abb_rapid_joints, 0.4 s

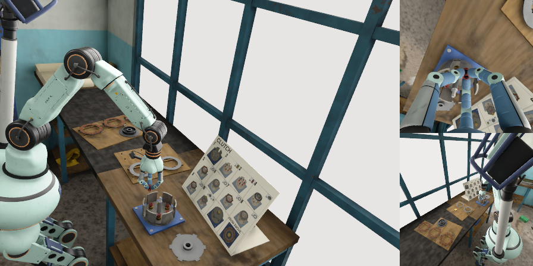R joints 43 22 104 9 48 -53, 338 -320 110, 0 1 -100, 100 7 0, 8, tips 0 -12 146, 10 5 146, -11 6 146. Torso joints 240. Base. Camera -160 -1184 922, 56 68 -48, 81 -57 15
MoveAbsJ [42.6,22.2,104.3,9.4,47.5,-52.6], vmax, fine, tool0;
g_MoveTo 8.4;
Set_thumb [0.0,-12.2,146.0];
Set_index [10.2,5.4,146.1];
Set_middle [-11.3,6.2,146.2];
Set_torso [240.4];
Set_base [0.0,0.0,0.0];

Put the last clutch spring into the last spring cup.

MoveAbsJ [50.2,27.6,98.0,9.1,49.2,-56.4], vmax, fine, tool0;
g_MoveTo 0.0;
Set_thumb [0.0,-7.1,143.8];
Set_index [4.2,3.4,143.1];
Set_middle [-3.4,1.3,142.2];
Set_base [-0.1,-0.2,0.0];
